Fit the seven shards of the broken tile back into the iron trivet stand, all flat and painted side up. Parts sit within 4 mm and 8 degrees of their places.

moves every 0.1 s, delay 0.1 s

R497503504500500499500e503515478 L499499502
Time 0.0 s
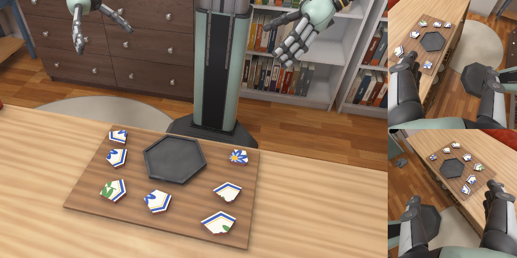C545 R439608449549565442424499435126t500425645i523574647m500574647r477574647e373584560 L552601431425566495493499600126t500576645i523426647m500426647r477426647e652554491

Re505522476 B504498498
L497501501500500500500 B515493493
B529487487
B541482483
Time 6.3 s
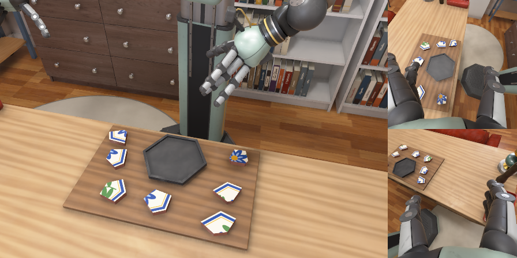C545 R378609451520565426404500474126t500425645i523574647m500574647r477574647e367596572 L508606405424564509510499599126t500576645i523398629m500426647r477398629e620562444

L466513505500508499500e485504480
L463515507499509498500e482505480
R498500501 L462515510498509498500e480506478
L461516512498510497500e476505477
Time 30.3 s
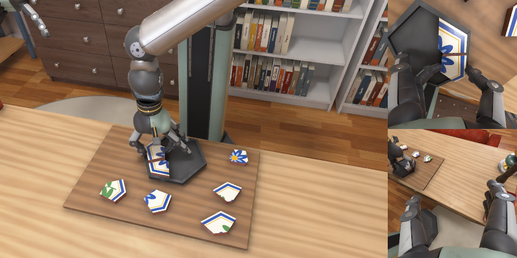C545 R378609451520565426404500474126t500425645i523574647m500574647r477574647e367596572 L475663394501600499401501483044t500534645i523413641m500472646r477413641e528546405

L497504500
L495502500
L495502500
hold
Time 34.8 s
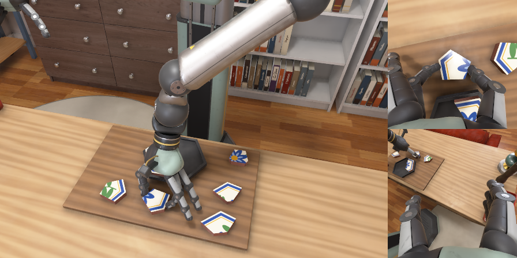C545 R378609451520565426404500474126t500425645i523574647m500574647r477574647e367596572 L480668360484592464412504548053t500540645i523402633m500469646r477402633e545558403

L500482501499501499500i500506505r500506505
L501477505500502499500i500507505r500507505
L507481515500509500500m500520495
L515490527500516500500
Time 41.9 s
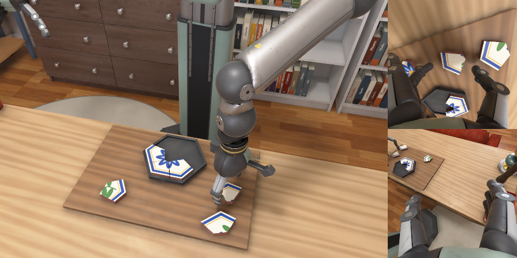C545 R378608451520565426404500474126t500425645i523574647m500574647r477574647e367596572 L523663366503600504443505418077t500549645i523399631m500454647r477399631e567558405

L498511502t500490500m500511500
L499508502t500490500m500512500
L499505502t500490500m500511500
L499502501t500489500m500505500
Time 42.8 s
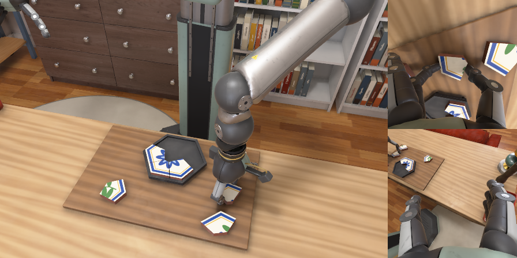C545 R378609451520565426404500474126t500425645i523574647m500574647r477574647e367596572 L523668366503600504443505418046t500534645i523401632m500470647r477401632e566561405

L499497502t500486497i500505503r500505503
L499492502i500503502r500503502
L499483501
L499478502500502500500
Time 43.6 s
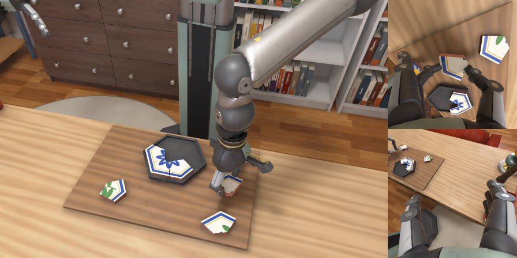C545 R378608451520565426404500474126t500425645i523574647m500574647r477574647e367596572 L521659368504600503433505426044t500534645i523413642m500472646r477413642e567555405

L487500516501531500500e503494501
L487500517501532500500e502495501
L486500517500533500500e503496501
L486500516500533500500e504497501
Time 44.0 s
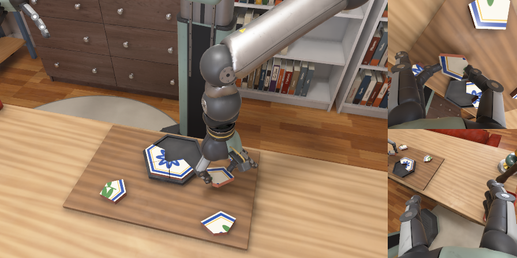C545 R378608451520565426404500474126t500425645i523574647m500574647r477574647e367596572 L516659374505600502407505464044t500534645i523412640m500472646r477412640e563551405

L487501517500533500500
L487500516500533500500
L486499516499533500500
L486500517500532500500
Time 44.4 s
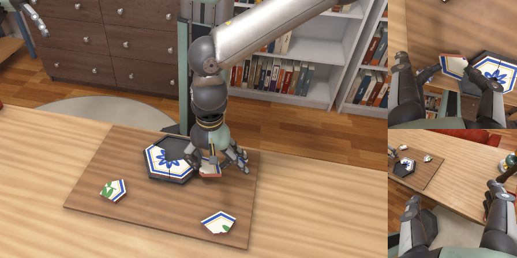C545 R378609451520565426404500474126t500425645i523574647m500574647r477574647e368596572 L511659379505600500400505507044t500534645i523412640m500472646r477412640e561550404

L487500517500532499500
L487500516500533500500
L487500515500531500500e506493502
L488501514500528500500
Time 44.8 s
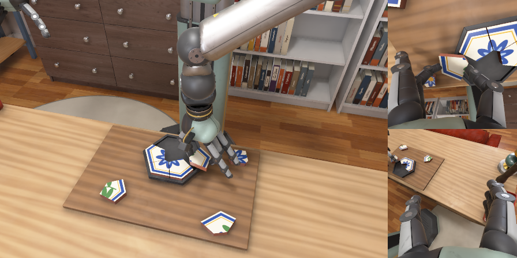C545 R378609451520565426404500474126t500425645i523574647m500574647r477574647e367596572 L505659386505600497416506554044t500534645i523412640m500472646r477412640e557548404

L491502511500520500500
L495503507500512500500
L497504504500506500500
L498503502
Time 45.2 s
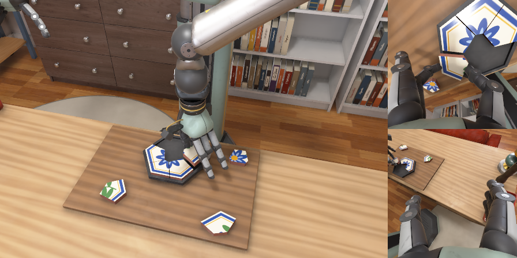C545 R378608451520565426404500473126t500425645i523574647m500574647r477574647e367596572 L502659390504600496437506577044t500534645i523412640m500472646r477412640e554546404

L499502501
hold
hold
hold
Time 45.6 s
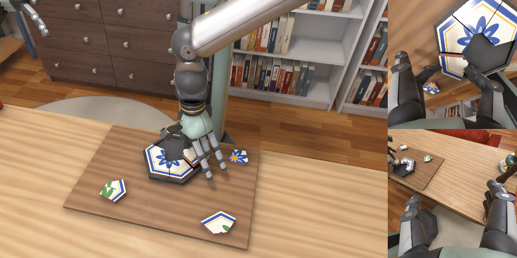C545 R378608451520565426404500474126t500425645i523574647m500574647r477574647e367596572 L501660390504600496438506578044t500534645i523412640m500472646r477412640e553547404

hold
L499501501
L500502501501499501500
L500504501
L499505501
L497505502
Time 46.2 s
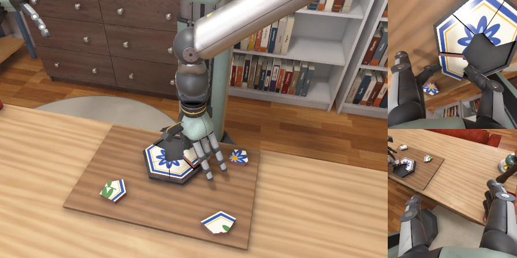C545 R378608451520565426404500474126t500425645i523574647m500574647r477574647e367596572 L502662390503600497437504578044t500534645i523412640m500472646r477412640e554547404

L496505503
L497505503499500499500
L498505502498500498500
L500504501497500497500
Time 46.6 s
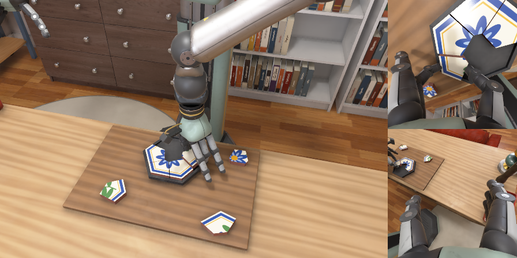C545 R378608451520565426404500474126t500425645i523574647m500574647r477574647e367596572 L501664391504600495437506578044t500534645i523412640m500472646r477412640e552549403

L501502500497500497500
L501501500498500498500
L500501500499500498500
L499501500499500499500
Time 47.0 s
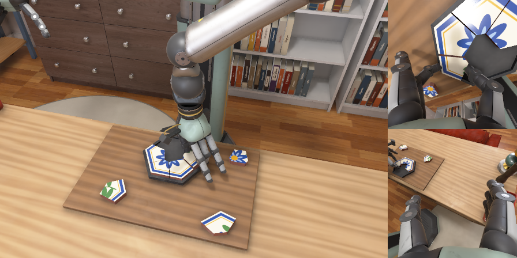C545 R378608451520565426404500474126t500425645i523574647m500574647r477574647e367596572 L501665390508599492438511578044t500534645i523412640m500472646r477412640e549549403

hold
hold
L500500500500500499500t500490498m500515497
Lt500496499m500505499
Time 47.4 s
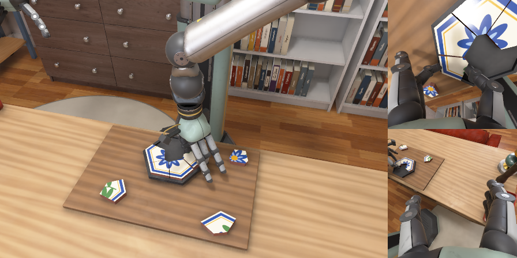C545 R378608451520565426404500474126t500425645i523574647m500574647r477574647e367596572 L501665390508599492438511578044t500534645i523412640m500472646r477412640e549549403

Lt500501500m500499500
hold
Lm500499500
L500499500t500501500m500499500
L499495500t500503500m500497500
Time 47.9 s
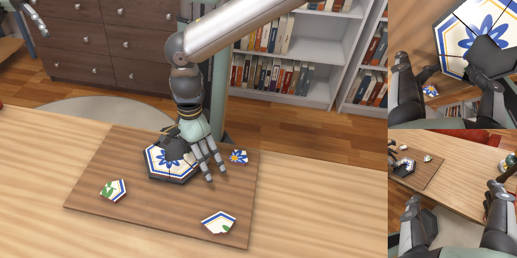C545 R378608451520565426404500474126t500425645i523574647m500574647r477574647e367596572 L501665390508599492438511578048t500536645i523412640m500470647r477412640e549549403

L499491501t500506500i500495497m500492500r500495497
L498488501t500510500i500494496m500489500r500494496
L496487500500499500500t500511500m500487500
L485490496499497503500t500511500i500491493m500488500r500491493
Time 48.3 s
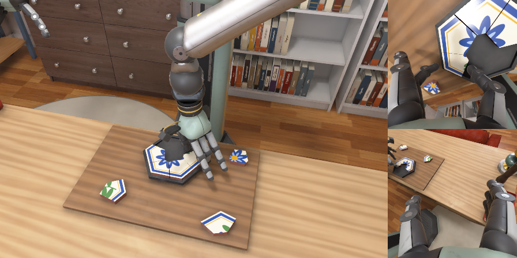C545 R378608451520565426404500473126t500425645i523574647m500574647r477574647e367596572 L502661390509599492438512577060t500541645i523409639m500464647r477409639e550547403

L472496490497495505500t500508500i500492493m500490500r500492493
L458500483495492508500t500504500i500493494m500494500r500493494
L447501479493489510500
L443501477492488511500
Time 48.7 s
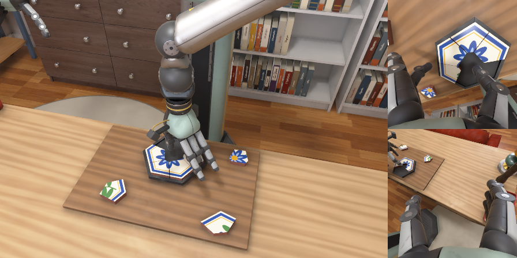C545 R378608451520565426404500474126t500425645i523574647m500574647r477574647e367596572 L491658385502599488431510572082t500551645i523402633m500451647r477402633e545547403

L441501476491488511500i500496496r500496496
L443501477490488510500
L444501478490489510500i500496496r500496496
L454505482491491508500i500498498r500498498
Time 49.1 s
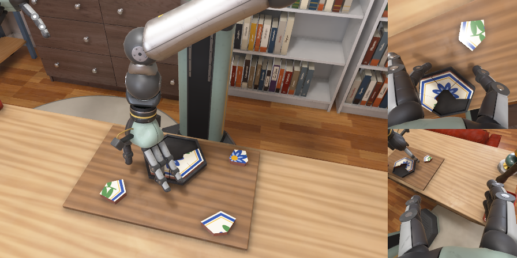C545 R378608451520565426404500474126t500425645i523574647m500574647r477574647e367596572 L463659372490596473417507555083t500551645i523401632m500450647r477401632e527554405

L466509487493493506500
L481510493496496504500
L493509498
L498506500i500497498r500497498
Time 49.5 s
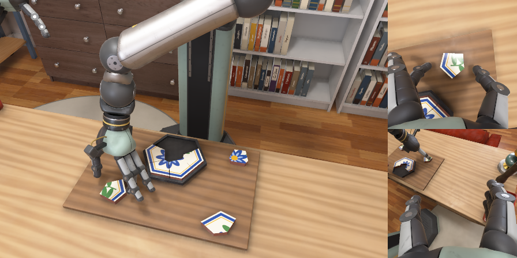C545 R378609451520565426404500474126t500425645i523574647m500574647r477574647e367596572 L451661367486592465412505548083t500551645i523402633m500450647r477402633e520558406

L499503501499500500500
Li500496496r500496496
Li500497497r500497497
hold
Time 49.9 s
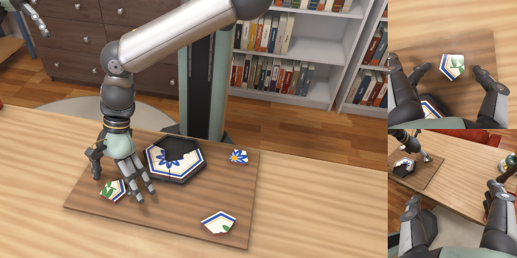C545 R378608451520565426404500473126t500425645i523574647m500574647r477574647e367596572 L451663366485592464412505547083t500551645i523400631m500450647r477400631e520559406

L499500501
hold
hold
L499506499t500498500m500501500
L499511498t500495500m500505500
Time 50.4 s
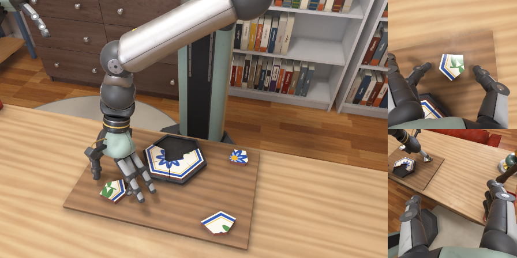C545 R378608451520565426404500474126t500425645i523574647m500574647r477574647e367596572 L451663366485592464412505548083t500551645i523398629m500450647r477398629e519560406

L500513499t500492500m500508500
L500511499t500489500m500511500
L500509500m500511500
L499505501t500494500m500512500
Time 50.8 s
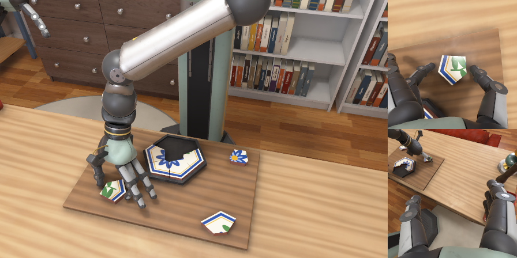C545 R378609451520565426404500474126t500425645i523574647m500574647r477574647e367596572 L451667366485592464412505548066t500543645i523398629m500459647r477398629e519562407

L499502501t500494500m500505500
Lt500492500m500505500
Lt500499499m500503499
Lt500495499i500503503m500510498r500503503
Lt500490498i500506505m500517496r500506505
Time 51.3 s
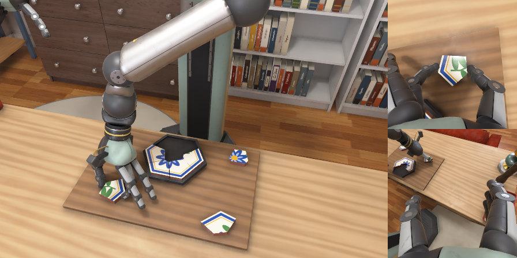C545 R378609451520565426404500474126t500425645i523574647m500574647r477574647e367596572 L451668366485592464412504548055t500539645i523398629m500466647r477398629e519563407

Lt500487498m500519495
L500498500t500486498i500506505m500516496r500506505
L500493500t500484498i500506505m500518496r500506505
L499484501i500507505r500507505
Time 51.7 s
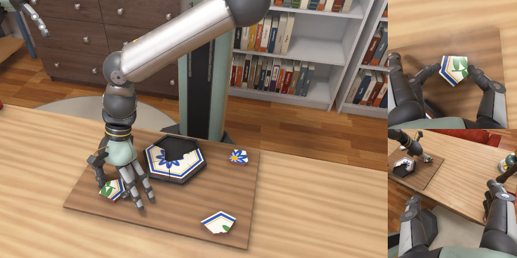C545 R378609451520565426404500474126t500425645i523574647m500574647r477574647e367596572 L451667366485592464412505548051t500538645i523404635m500470646r477404635e519562407

L500478503500499500500i500507505m500519495r500507505
L506481508500495500500
L515488514500490500500i500505503m500520495r500505503
L527495523500482500500e528493493
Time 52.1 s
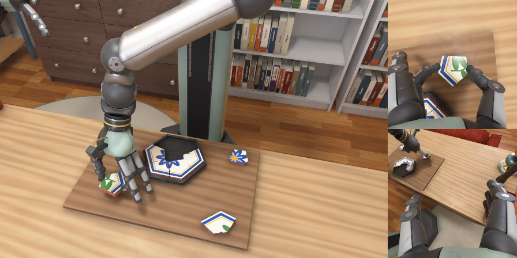C545 R378608451521565426404500473126t500425645i523574647m500574647r477574647e367596572 L452660367486592463411504545051t500537645i523411640m500469646r477411640e521558406

L537498531499476500500e527494493
L542500536499472499500i500503501r500502501e526500494
L543500538500471499500r500503501e521496496
L543501538500471499500i500503501e514483498
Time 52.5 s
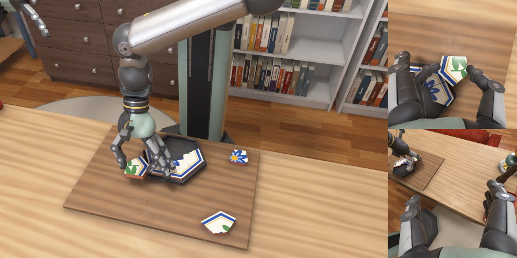C545 R378608451521565426404500473126t500425645i523574647m500574647r477574647e368596572 L468659379498592460401504514051t500537645i523415642m500469647r477415642e526556405

L544502538500471499500i500504502r500503501e508476500
L542500535500472499500i500505502r500504502e509477500
L539502533501474499500e510482500
L528502524501481499500e512489499
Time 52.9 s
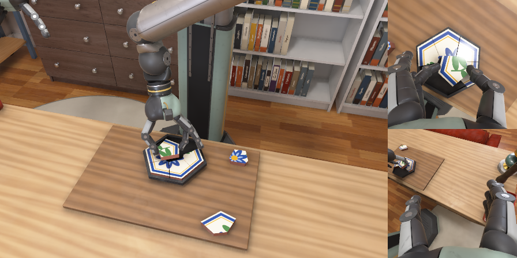C545 R378609451520565426404500473126t500425645i523574647m500574647r477574647e367596572 L486659395515591462404504472051t500537645i523420644m500469647r477419644e524549406

L517504515500488499500
L507506508500494499500
L501504503
L499502501501500499500
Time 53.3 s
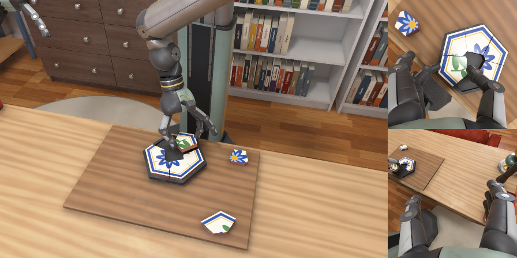C545 R378608451520565426404500473126t500425645i523574647m500574647r477574647e367596572 L495660402522591466412504453051t500537645i523422645m500469647r477421645e523547406

L499501501
hold
hold
hold
L500501501500500501500
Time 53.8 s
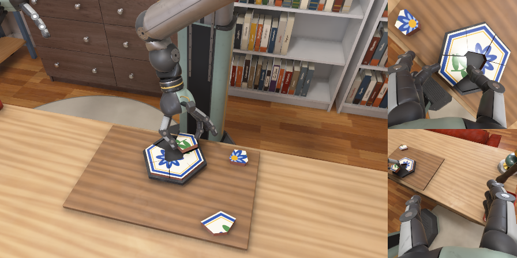C545 R378608451520565426404500474126t500425645i523574647m500574647r477574647e367596572 L495660402523592467412505453051t500537645i523422645m500469647r477421645e523547406

L501502501
L501503501500500501500
L499505501
L498506501
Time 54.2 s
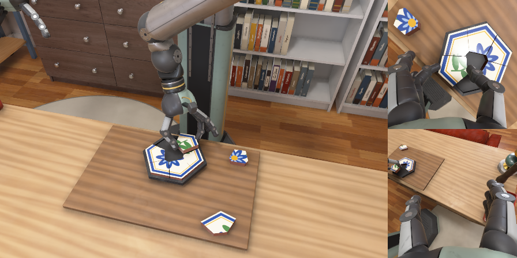C545 R378608451520565426404500474126t500425645i523574647m500574647r477574647e367596572 L496661402521592467412504453051t500537645i523422645m500469647r477421645e524547406

L498506501
L499506502500500499500
L499506502500500498500
L500504502501500497500
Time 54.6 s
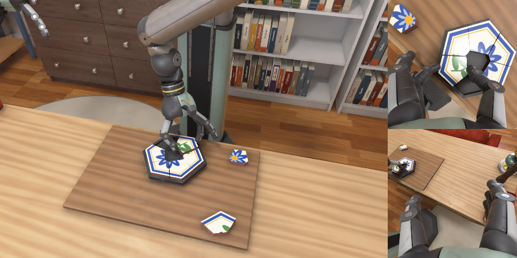C545 R378608451520565426404500474126t500425645i523574647m500574647r477574647e367596572 L496664403522592467412504453051t500537645i523422645m500469647r477421645e523549406

L501502501501500496500
hold
L500501501
hold
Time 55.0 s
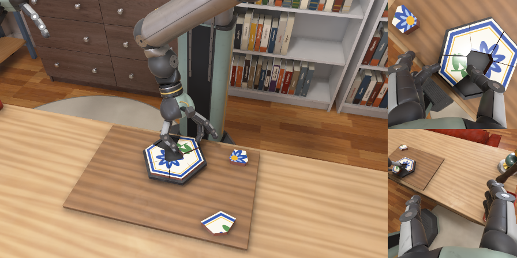C545 R378609451520565426404500474126t500425645i523574647m500574647r477574647e367596572 L496664403526591468412508453051t500537645i523422645m500469646r477421645e521551406

hold
L500501501501500500500t500493499m500510498
Lt500499500m500500501
Lt500501500m500499500
hold
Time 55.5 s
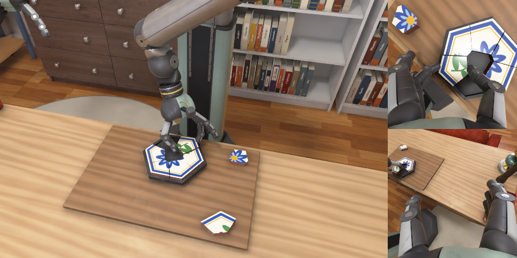C545 R378608451520565426404500473126t500425645i523574647m500574647r477574647e367596572 L496664403526592469412509453053t500539645i523422645m500468647r477421645e521550406

L499501501t500501500m500499500
L499499501m500499500
L499496501t500505500i500498499m500494500r500498499
L499493501t500509500i500488494m500490500r500488493
L499488500t500511500i500483491m500488500r500482489
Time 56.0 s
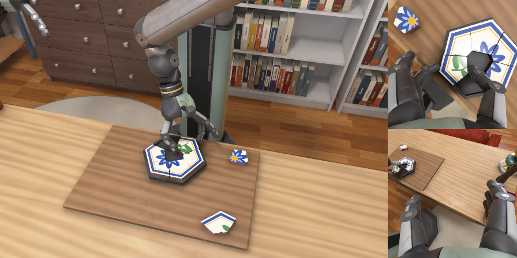C545 R378609451520565426404500473126t500425645i523574647m500574647r477574647e367596572 L496663403526592469412509453063t500543645i523419643m500463647r477418643e522549406

L499485499501499500500t500507500i500486492r500482488
L501489492503494502500t500502500i500488491
L505496483505488504500t500499500i500491493r500493494
L509500469509479507500i500493494r500496496
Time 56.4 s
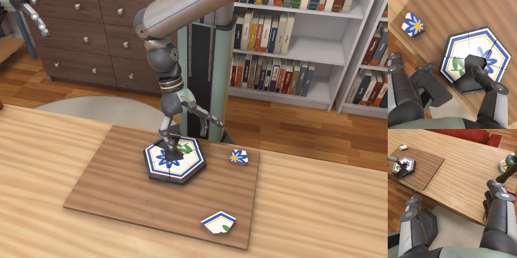C545 R378608451521564426404500473126t500425645i523574647m500574647r477574647e367596572 L497658400525593473415508448077t500549645i523403634m500455647r477402632e525546406

L513500458512471510500r500497497
L515500453512468513500i500499499
L516500452511467515500r500499500e560508499
L516500452509466516500
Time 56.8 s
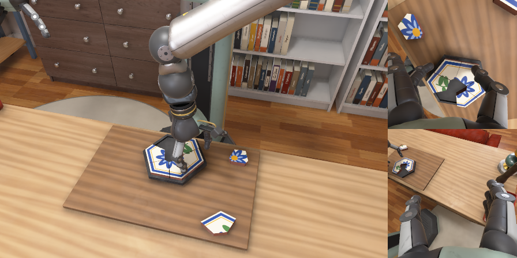C545 R378608451520565426404500473126t500425645i523574647m500574647r477574647e367596572 L503658383515599498443507418076t500548645i523401632m500454647r477398629e544548403

L516499452507466517500i500497497
L516500453504466518500i500497497
L516500454502466519500
L516500455500467519500
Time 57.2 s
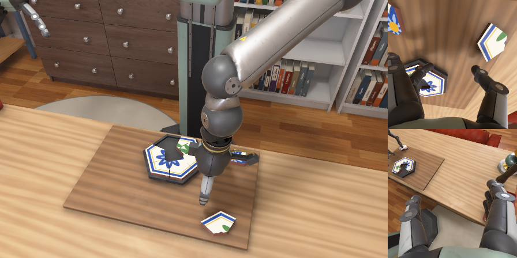C545 R378608451520565426404500473126t500425645i523574647m500574647r477574647e367597572 L510658362487599508489506401076t500548645i523400631m500454647r477398629e561553404

L515502459498469517500
L511506468497475514500r500500499
L507509478497482510500
L503509490497491505500r500499499
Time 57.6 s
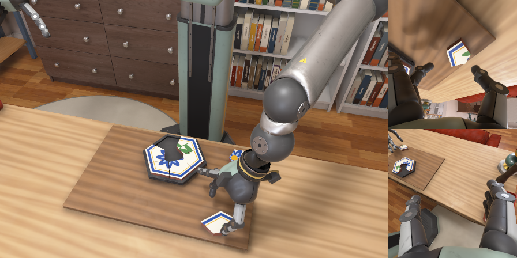C545 R378608451520565426404500473126t500425645i523574647m500574647r477574647e367597572 L517660344463593494531506405076t500548645i523400631m500454647r477400631e577563409

L500507498
L498504502r500497498
L498502503500500500500r500497497
Lr500498498
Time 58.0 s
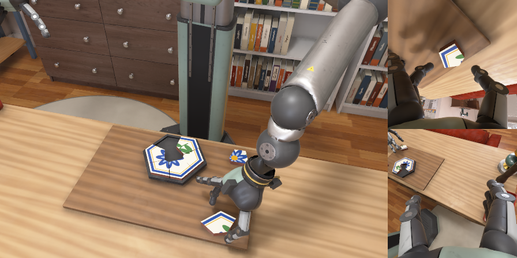C545 R378609451521565426404500474126t500425645i523574647m500574647r477574647e367597572 L517662343462592491533505406076t500548645i523400631m500454647r477399631e578564409

hold
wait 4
L498500503
hold
L499500502
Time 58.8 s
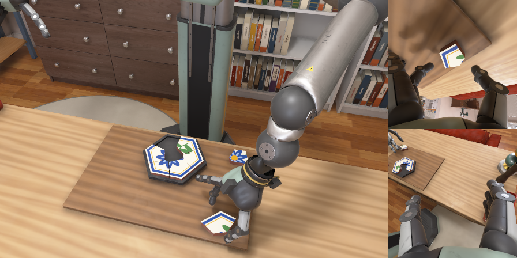C545 R378608451520565426404500474126t500425645i523574647m500574647r477574647e367597572 L517662343462592491533505406076t500548645i523400631m500454647r477398629e578564409

hold
Lt500499500i500498498m500502500
L498505502t500495500m500505500
L498510503t500492500m500508500
L498513503t500489500i500497497m500510500
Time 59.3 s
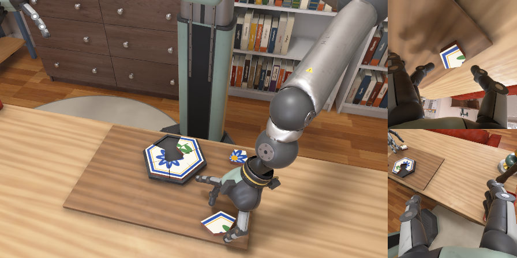C545 R378608451520565426404500474126t500425645i523574647m500574647r477574647e367597572 L517664344462592491533505406069t500545645i523401632m500458647r477397629e578565409

L498512503t500491500m500511500
L499509503t500490500m500512500
L499505501t500489500m500505500
L499502501t500495500m500505500
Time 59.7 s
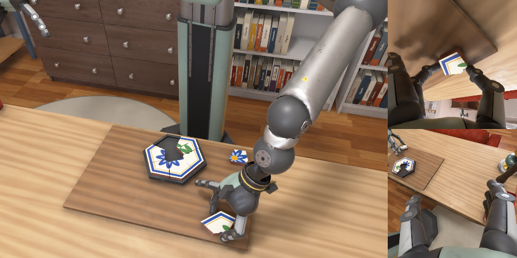C545 R378608451520565426404500474126t500425645i523574647m500574647r477574647e367597572 L516668344462592491533505406047t500535645i523401632m500470647r477397629e577567409

Lt500498500m500501500
Lt500496499i500497498m500509498r500501501
Lt500490497i500501500m500516495r500506505
Lt500486496i500504503m500521493
Li500506505m500519494r500506505
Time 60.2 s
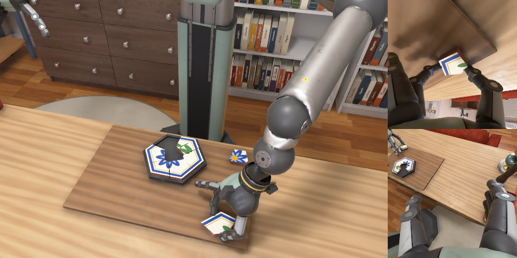C545 R378609451520565426404500474126t500425645i523574647m500574647r477574647e367597572 L516668344462592491533505406043t500533645i523401632m500472646r477400632e577567409

L499497503t500486497i500506505m500519495r500506505
L499492503i500507505r500506505
L499483502i500506504r500507505e505492500
L498478503i500506504
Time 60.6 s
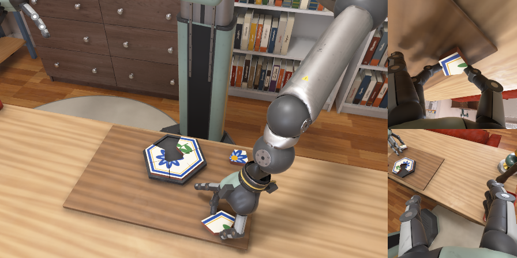C545 R378609451520565426404500474126t500425645i523574647m500574647r477574647e367597572 L516667344462592491533505406043t500533645i523407637m500472646r477406637e577567409

L494480511500499500500i500506504m500520494
L489487521500498500500r500503502
L482494535500496500500
L477498546500494499500
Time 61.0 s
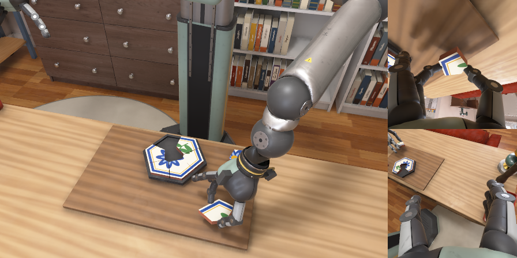C545 R378609451520565426404500474126t500425645i523574647m500574647r477574647e367596572 L513659350462592490536505407043t500532645i523415642m500472646r477412641e583562411

L473500552500493499500i500499499
L471500554500494500500
L471500554500494500500i500500499e509504505
L472500553501493500500i500502501e506502503
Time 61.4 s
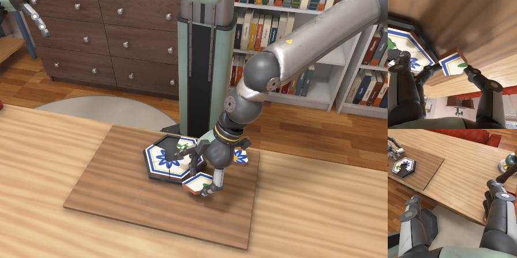C545 R378608451520565426404500473126t500425645i523574647m500574647r477574647e367596572 L503659369463592487543504410043t500532645i523415642m500472646r477413641e585564412

L471500554501493500500i500504502e501505501
L471501554500493500500i500505502e496505499
L473500550500494500500
L476501547500495500500i500503501
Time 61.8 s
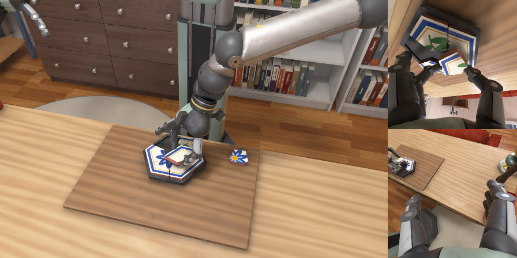C545 R378608451520565426404500474126t500425645i523574647m500574647r477574647e367596572 L489659393465592482554504416043t500532645i523420644m500472646r477413642e577565409

L482502535501496500500
L488504521501497499500
L495505510
L498504504500500500500
